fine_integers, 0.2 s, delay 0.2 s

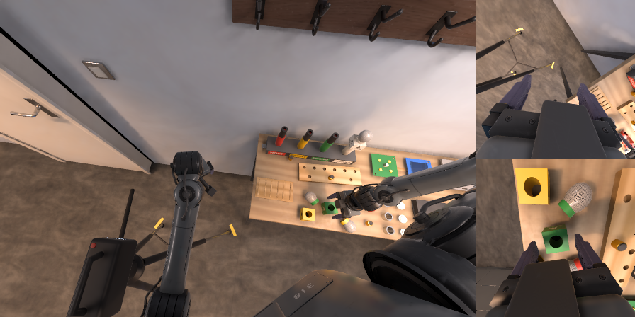R 88 -450 68, 7 13 -99, 88 -47 0, 74. L 462 -12 241, 12 0 -99, 0 -100 0, 94. Base. Camera 207 -30 966, 31 -19 -93, -53 -85 0
8767,-44992,6790,-26194,-15817,-1957,7446,46173,-1157,24067,31351,-19,1900,9400,0,0,0

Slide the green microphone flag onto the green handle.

8779,-44965,3555,-26268,-15705,-1963,7445,46165,-1164,24076,31350,-19,1901,9400,-10,-18,-2
